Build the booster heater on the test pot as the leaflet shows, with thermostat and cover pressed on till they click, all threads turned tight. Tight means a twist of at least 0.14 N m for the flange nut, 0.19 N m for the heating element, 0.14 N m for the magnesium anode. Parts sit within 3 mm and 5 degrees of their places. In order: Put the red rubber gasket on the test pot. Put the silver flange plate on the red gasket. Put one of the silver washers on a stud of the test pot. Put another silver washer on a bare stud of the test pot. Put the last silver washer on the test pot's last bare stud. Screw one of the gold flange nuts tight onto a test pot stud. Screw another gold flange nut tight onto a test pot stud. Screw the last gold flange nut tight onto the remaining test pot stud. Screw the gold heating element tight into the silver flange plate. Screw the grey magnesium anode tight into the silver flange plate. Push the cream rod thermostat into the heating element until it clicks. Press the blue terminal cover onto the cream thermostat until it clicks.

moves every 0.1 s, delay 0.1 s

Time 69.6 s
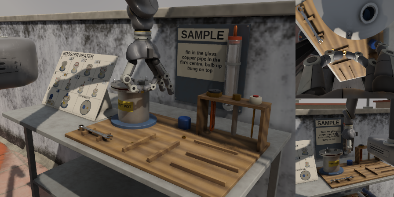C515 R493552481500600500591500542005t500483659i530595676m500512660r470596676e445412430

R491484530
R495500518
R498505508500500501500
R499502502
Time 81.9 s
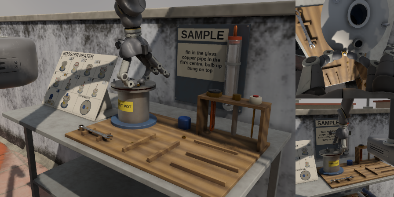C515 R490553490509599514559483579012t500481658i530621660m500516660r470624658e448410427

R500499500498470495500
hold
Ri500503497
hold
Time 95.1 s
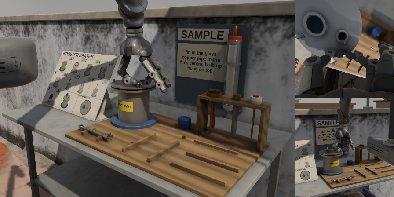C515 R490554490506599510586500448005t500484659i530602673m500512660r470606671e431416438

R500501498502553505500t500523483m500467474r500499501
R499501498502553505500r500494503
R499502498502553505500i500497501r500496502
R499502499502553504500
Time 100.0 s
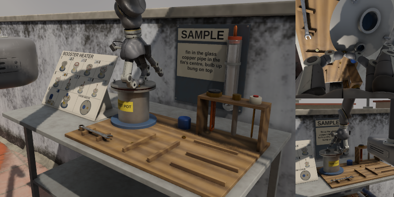C515 R490554490507599514569485571005t500484658i530613667m500513660r470618663e445411429

R501500499502552507500i500498502r500492506
R500501498502553507500i500498501r500492505
R500501498502553507500i500498501m500466473r500492505
R500501498502553506500r500492505
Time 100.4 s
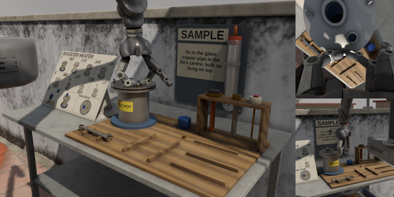C515 R490554490506599511600494497005t500484659i530608671m500512660r470608670e436414435

R499501498502553506500t500523483i500502499r500492505
R499501498502553506500
R499501498502553506500
R499501498502553505500
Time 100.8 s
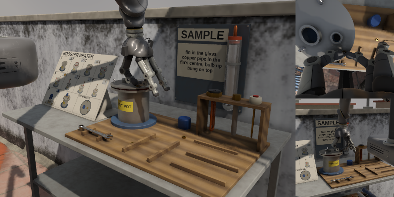C515 R490554490505599510565504424005t500484659i530606672m500512660r470600675e427418440

R499501499502553505500
R499502499502553505500
R499502499502553505500e476519514
R499502499502553505500
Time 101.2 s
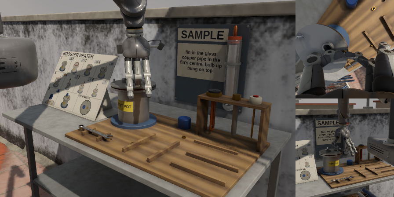C515 R490554489505599509488510401004t500483659i530607671m500511660r470599675e417425446

R499501500502553505500
R499501500502553505500t500524482m500467475r500500499
R499502500502553505500
R499502500502550504500r500499500
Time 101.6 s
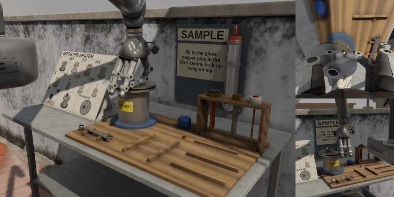C515 R489554490505599509419509442004t500484659i530607671m500512660r470598675e408434451

R499502500501530503500r500496501
R500502499500509501500
R500502499
hold
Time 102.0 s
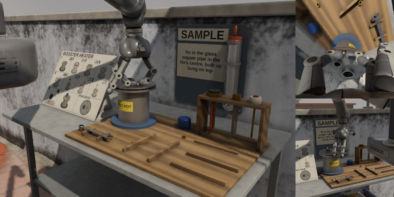C515 R489554490505600508403507476004t500484659i530607671m500512660r470594676e405437453

Rt500519487m500474482
Rt500507496i500501500m500490495
R500502499500494500500t500499500m500501500
R500502499499475498500t500498500m500502500
R500502498498455497500t500496500i500500501m500504500
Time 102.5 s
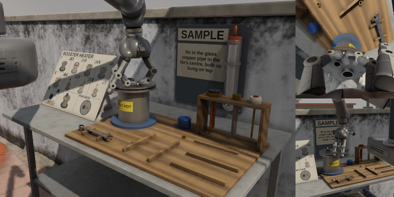C515 R489554490505600509405508468005t500483659i530607671m500512660r470594676e407435452

R500501498497447496500t500495500i500499501m500505500
R501500499497446495500i500501500r500502499
R500500500498446495500
R500500500498446496500
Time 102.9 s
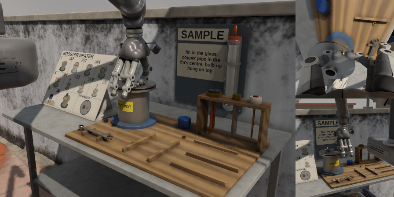C515 R490554489505600508458510410015t500478659i530607671m500517660r470595675e416426447

R500501500497447496500
R500501501497447495500
R500501501498446495500t500498501
R501500500498450495500t500501500i500507495r500510495
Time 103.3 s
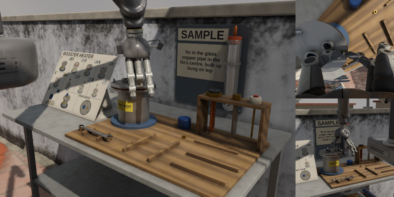C515 R490554489505599509539506408016t500478659i530607671m500517660r470596675e426419442

R502499500499470497500t500502500r500518490
Rt500503499i500513490r500517490
R499500500500499500500i500509493r500517489
Rt500502499r500512491
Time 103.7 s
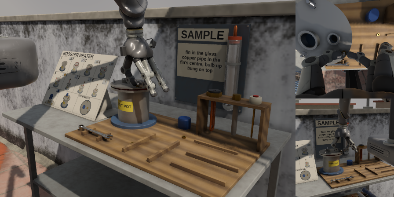C515 R490554489505599510570503429014t500479659i530614666m500517660r470613666e429417440

Ri500505496m500499500r500508494
Rt500504500i500510492m500495500r500504496
R501499500500501500500t500505500m500494500
R501499500500502500500m500494500
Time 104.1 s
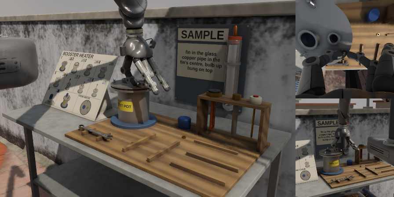C515 R490554489505599510570503429009t500482658i530621660m500515661r470623658e429417440

R501500500500502500500t500499499m500494499
R501500500500507500500t500504497i500499500m500493496r500504496
R500500500501526503500t500513492i500495504m500481487r500502499
R499500500502546505500t500521486i500493506m500472478r500498501
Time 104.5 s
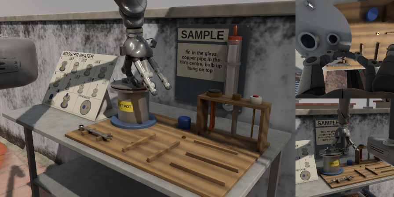C515 R490554489506599509561504421005t500482659i530623658m500511660r470619662e426419441

R499501500503555505500t500523484i500492506m500468474r500494504
R499501500503556505500t500524483i500492506m500467473r500492506
R500501500502556505500i500492506r500492505
R500501500502556506500i500492505r500492505
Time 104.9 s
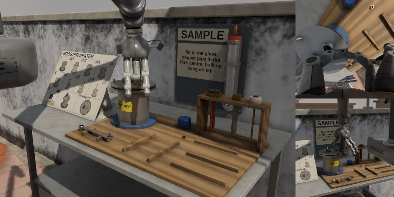C515 R490554489505599509482510402005t500483659i530614665m500511660r470613666e416425446

R500501500502556505500i500492505r500492505
R500501500502553505500i500492505r500492505
R500501500502533503500i500492505r500492505
Ri500492504m500466473r500492504
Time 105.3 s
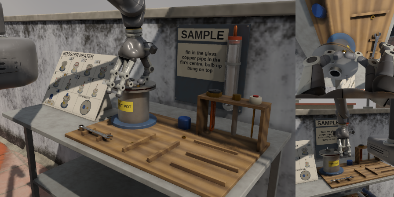C515 R489554490505600508417509445005t500483659i530604672m500511660r470603672e409433451

hold
Ri500495502
Rt500519488m500473481r500498501
R501501499500499500500t500507497i500501500m500490495r500501500
R501501499500495500500t500499500m500501500
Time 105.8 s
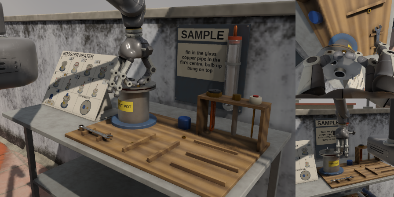C515 R489554490505600508415509448005t500483659i530596675m500511661r470596676e409433451

R501502498500476499500t500498500i500502499m500502500
R502502498500457499500t500496500m500504500
R502500499499449499500t500496500m500504500
R501500500497447498500t500496500
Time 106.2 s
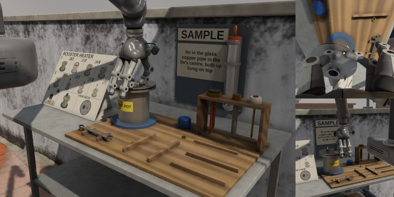C515 R490554489502600509446509416010t500480659i530598675m500514661r470598675e417427448

R499500501496446497500e518491494
R499501502496446497500
R499502502496446498500t500497501
R500502501496446499500
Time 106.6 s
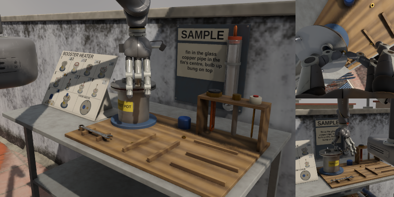C515 R490554489501600505526505404014t500478658i530598674m500516661r470598675e425423444

R501500501497446499500t500502500i500511494m500501500r500511493
R501499501498449499500t500503500i500518489r500516491
R500499500499468500500t500504499i500519488r500516490
R500499500500489500500i500514490r500514490
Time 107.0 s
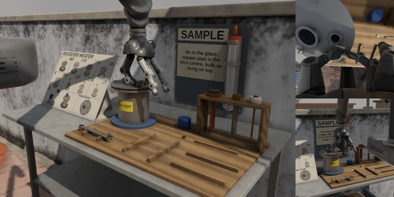C515 R490554490500600501586500449014t500479659i530611667m500517661r470611668e433420441

Ri500509493r500510492
Ri500505495r500510491
Rt500503500i500503497m500496500
R500501499t500505500i500502498m500494500r500503497
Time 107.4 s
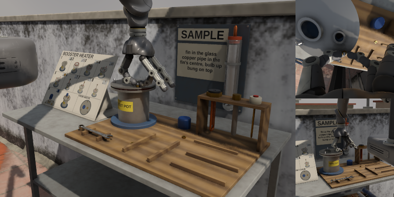C515 R490554490500600501588500453012t500481658i530623659m500517661r470623659e433420441

R499501499499501501500
Rt500499500m500494499
R500501500500501500500t500502498i500499501m500494496r500499501
R500501500500503500500i500497503r500497503
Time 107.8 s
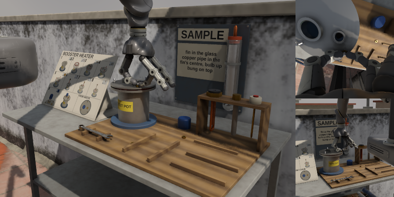C515 R490554489500600500588501452006t500483658i530625657m500512661r470625657e433420441

R499501500500506500500t500504498i500495504m500495497r500495504
R499501500501515500500i500495504r500495504
R499500500501525500500m500493497r500496503
R499500499501529500500t500505498i500497502r500497503
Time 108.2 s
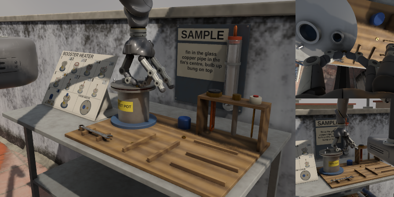C515 R490554489500600501578501438006t500483658i530619661m500512660r470619661e431421442

R499501499501530500500t500506497i500497503m500492496r500497503
R500501499501531501500i500497503m500491495r500497502
R500501500501531501500t500507496i500497502m500490495r500499500
R501501500502530501500i500501499m500489495r500499500
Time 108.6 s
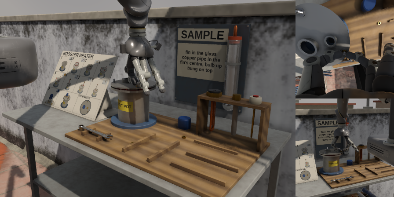C515 R490554489500600503542503409007t500482659i530617664m500513660r470616664e426423444

R500501499502530501500t500508495i500501499m500488494r500498501
R500501499502530501500i500498501r500497502
R500502499501529501500
R502502499500519501500t500509495i500496502m500488493r500498502
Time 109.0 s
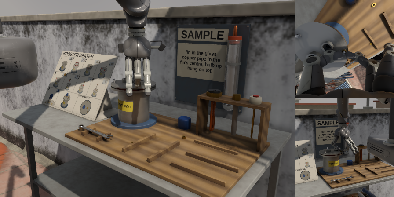C515 R489554489500600507497507400005t500483658i530615665m500511660r470614665e421424446

hold
R502503499499502500500t500510494i500498501m500486492r500498502
hold
Rt500511494i500499501m500485491r500498501
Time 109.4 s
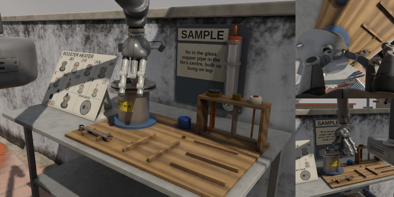C515 R489554489501600507485507401005t500483658i530611666m500512660r470612667e420425446

R502502499499501500500
R502503499500512501500t500512493i500498502m500483490r500498501
R502503499501524502500e490509506
R501503499501530501500t500513492i500498502m500482489r500498501
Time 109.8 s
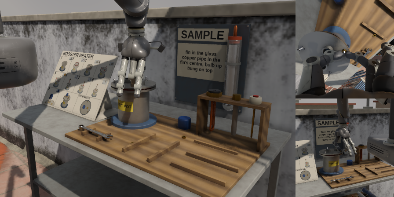C515 R489554490501600509468508406005t500483658i530610668m500512660r470610668e418426447

R501503498501530501500
R502502498501520501500t500514491i500498501m500481488r500498501
hold
Rm500479487r500499501
